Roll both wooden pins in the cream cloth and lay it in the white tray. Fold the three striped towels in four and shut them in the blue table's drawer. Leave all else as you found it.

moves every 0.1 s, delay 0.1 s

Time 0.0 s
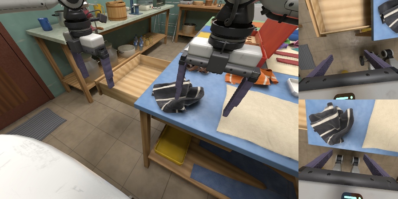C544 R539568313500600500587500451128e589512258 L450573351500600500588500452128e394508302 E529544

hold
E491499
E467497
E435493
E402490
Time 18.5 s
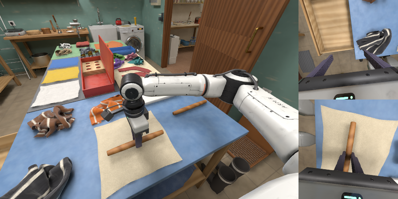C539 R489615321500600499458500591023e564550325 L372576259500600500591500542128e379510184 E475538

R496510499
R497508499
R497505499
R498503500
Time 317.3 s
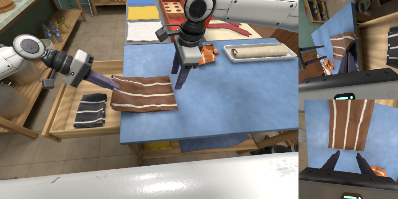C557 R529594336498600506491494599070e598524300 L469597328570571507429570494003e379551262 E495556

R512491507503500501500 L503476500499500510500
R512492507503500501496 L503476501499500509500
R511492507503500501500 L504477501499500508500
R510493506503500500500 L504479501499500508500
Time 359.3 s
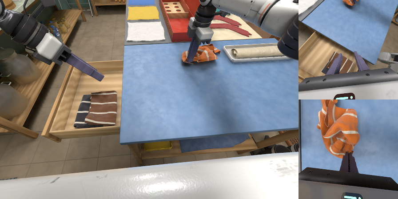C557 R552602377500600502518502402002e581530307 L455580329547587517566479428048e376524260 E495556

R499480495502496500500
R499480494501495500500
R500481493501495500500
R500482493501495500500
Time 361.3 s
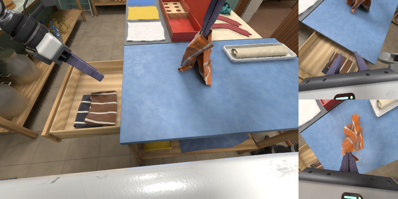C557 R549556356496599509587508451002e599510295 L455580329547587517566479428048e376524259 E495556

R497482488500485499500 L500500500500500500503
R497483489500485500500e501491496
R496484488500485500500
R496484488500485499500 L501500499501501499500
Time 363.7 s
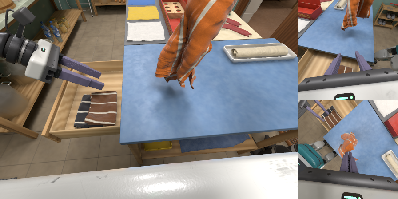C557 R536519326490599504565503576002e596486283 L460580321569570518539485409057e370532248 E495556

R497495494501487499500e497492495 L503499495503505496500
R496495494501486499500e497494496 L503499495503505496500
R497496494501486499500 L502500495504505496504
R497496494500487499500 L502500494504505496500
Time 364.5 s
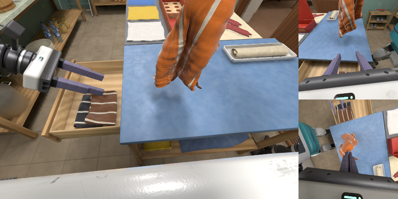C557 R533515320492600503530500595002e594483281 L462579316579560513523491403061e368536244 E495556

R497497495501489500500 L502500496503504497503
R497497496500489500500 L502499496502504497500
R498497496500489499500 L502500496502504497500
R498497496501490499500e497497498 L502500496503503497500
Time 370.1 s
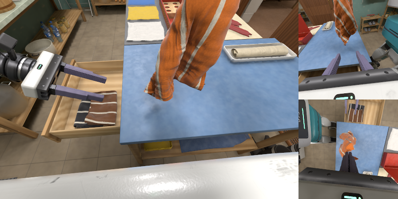C557 R531512316494600502501498600002e591481280 L465579311586550509510500401064e368538242 E495556

R499500502499509501500 L503498499501498499497
R499500502499509500500e498496497 L504498498500498500500
R499500502500510500500 L504498498500498500496
R499500502500511500500 L504498498500498499500
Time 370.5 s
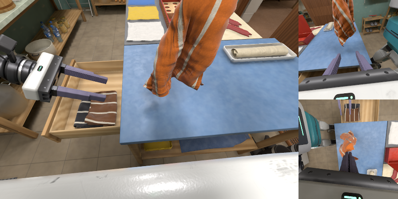C557 R530512317494600503515498599002e591479279 L467578311586549512514500401060e367538240 E495556

R499500502499512500500 L504498498500498499500
R499500503499512501500 L504498498500498499500
R499500503500513501500 L505497497500498499500
R500501502500513500500 L505497497500498499500
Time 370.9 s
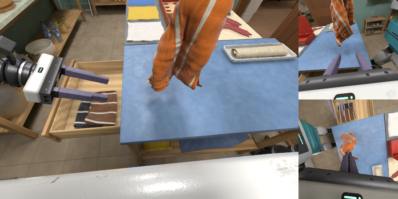C557 R530512318493600503531500595002e590479279 L469577310587548515517500401060e367538239 E495556

R499501502499513500500 L505497497500498499497
R499500503499514501500e497496497 L505497498500497499500
R499500503499515501500 L505497497501497499500
R499500502499515500500 L505497497500498499500
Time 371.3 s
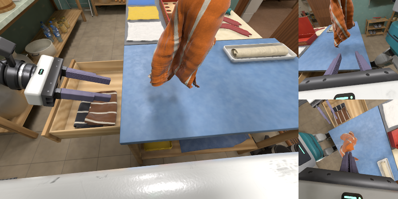C557 R530512319493600503551501586002e589478278 L471575309587547518520500402057e367538238 E495556

R499500503500514500500 L506498497500498499500
R499500504500514501500 L506498497500497499500
R499500503499515501500 L505497497500497499496
R499500502499515500500e496495497 L505496497501497500500
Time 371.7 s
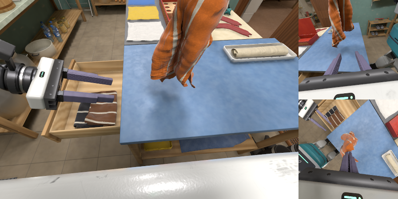C557 R529512321493600503571502571002e588477277 L474574307586545522525500403053e366537236 E495556

R499501503499515500500 L505497497500498499500
R499501503499515501500 L505497497500498499500
R499500503499514501500 L506497498500497499500
R499500503500514500500 L506497498500497499500
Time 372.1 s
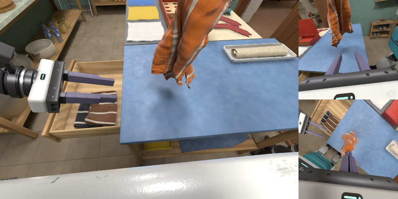C557 R529513322493600503584504555002e587476277 L476573306586544525528500404053e366537235 E495556

R499500502500514500500 L505497497500498499497
R499500502499514501500e497496496 L505497497501498499500
R499500503499513501500 L505497497501497499496
R499500503500513500500 L504498497
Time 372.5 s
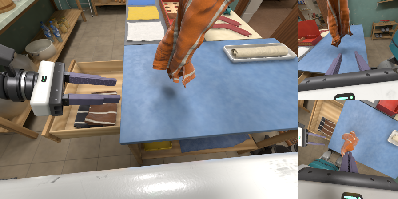C557 R528513323494600503594505533002e585474276 L479572305585543529532500405049e366537234 E495556

R499500502500512500500 L504498498500498500500
R499500502499512500500 L505498498500498499500
R499500502499511501500 L505497498500498499500
R499501502499510501500 L503498498500498500500
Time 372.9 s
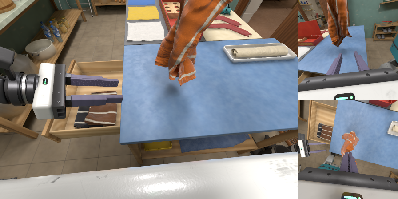C557 R528513324494600504598505517002e584474275 L480571304585542532535500406049e366536234 E495556

R500500502500510500500 L503498498500498500497
R500500502500510500500 L503498498500498499500
R499500502500509500500 L503498498
R499500502500507500500 L503499499500499500500
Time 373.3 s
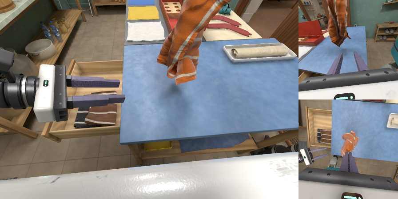C557 R528513325494600504600506502002e583473275 L482570303584541534538500407046e366536234 E495556

R500500502500506500500e497497497 L503499499500499500500
R500500501499506501500 L502499499500499499500
R499500500499505501500 L501499499
L501500499500499500497
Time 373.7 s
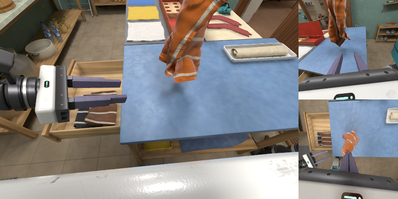C557 R527513325494600503599507492002e582472274 L483569303584541535539499408046e366536234 E495556

hold
hold
hold
hold
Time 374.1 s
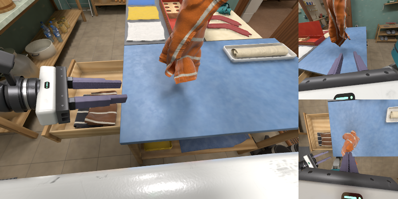C557 R527513325494600503599507492002e582472274 L483569302584541536540500408043e366536234 E495556

hold
hold
hold
hold
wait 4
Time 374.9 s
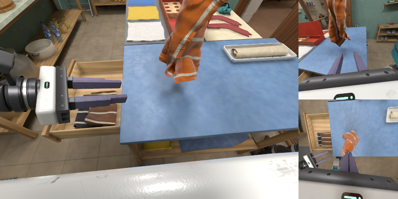C557 R527513325494600503599507492002e582472274 L483569302584541536540500408043e366536234 E495556

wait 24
L504501501501499499500
L509501502501499498500
L513502502502498497500e503499513
L515502502502497496500
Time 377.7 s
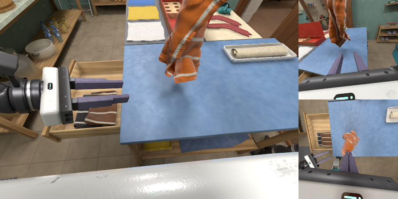C557 R527513325494600503599506492002e582472275 L486570303584539538541500409043e366536238 E495556

L516501501502497495500
L516502502502498495500
L517503503503498495500
L519503504503496495497
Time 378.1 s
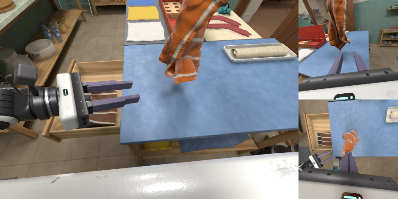C557 R527513325494600504599507492002e582473275 L492571304585532542544500410043e368539242 E495556

L520502504503496494500
L520501504503496494500
L519502504502496495500
L519502503502497496500
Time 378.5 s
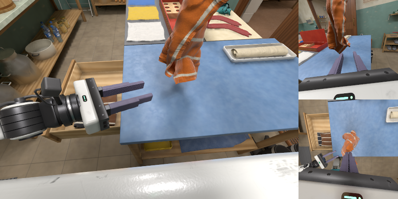C557 R527513325494600503599507492002e582473274 L501572305585523547548500412040e373557248 E495556

L518502503502498497500
L516501502501498498500
L515501502
L514502502
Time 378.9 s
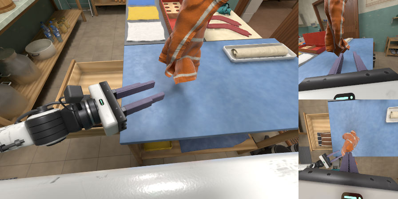C557 R527513325494600503599506492002e582473274 L510572307584518551552499415040e382572253 E495556

L513502504
L513501505
L513501506
L513501507
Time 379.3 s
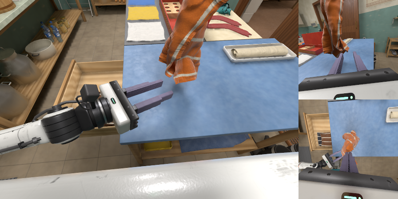C557 R527513325494600503599506492002e582473274 L515573308584518551552499415040e386575256 E495556

L512501508
L512501509
L511500508
L510501507
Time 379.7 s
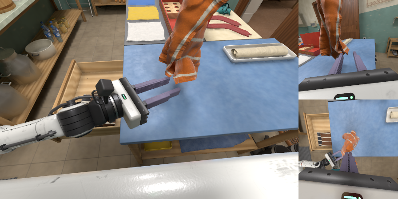C557 R527513325494600503599506492002e582473274 L521574312584518551552499415040e393578263 E495556

L509501507
L508501507
L506501506
L505500504
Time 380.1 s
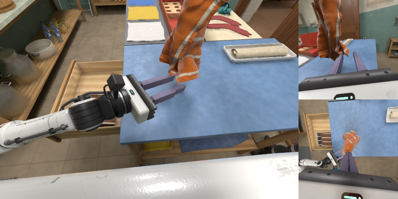C557 R527513325494600503599506492002e582473274 L525574316584518551552499415040e397579266 E495556

L503500502
L501500501
hold
hold
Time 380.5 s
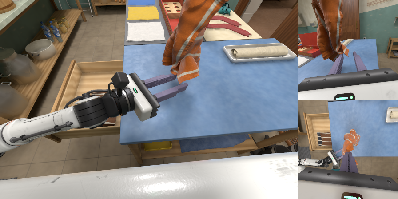C557 R527513325494600503599507492002e582473274 L526574316584518551552499414040e398579266 E495556

hold
hold
hold
hold
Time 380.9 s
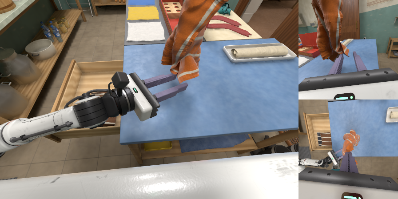C557 R527513325494600503599507492002e582473275 L526574316584518551552499415040e398579266 E495556

hold
hold
hold
hold
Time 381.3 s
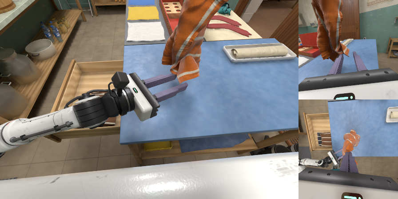C557 R527513325494600503599507492002e582473275 L526574316584518551552499415040e398579266 E495556

hold
hold
hold
L500501500
hold
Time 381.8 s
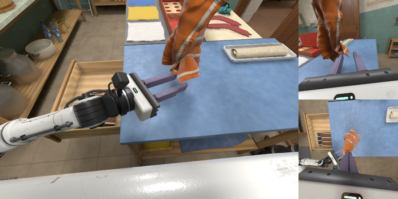C557 R527513325494600503599507492002e582473275 L526574316584518551552499415040e398579266 E495556

L501502501
L501502501501500500497
L501502500
L501501500
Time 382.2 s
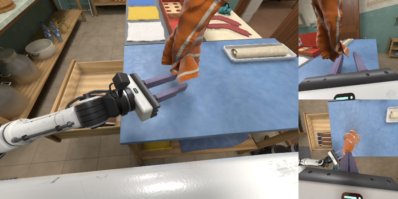C557 R527513325494600503599507492002e582473274 L526575317584518551552500415040e398579266 E495556

L502501501
L503501501
L504501502
L504501503
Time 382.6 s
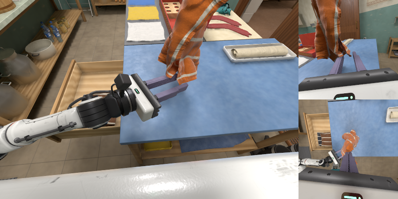C557 R527513325494600503599507492002e582473274 L527575317584517551552500414037e399580266 E495556

L504500503
L504500502
L504500502
L503500502
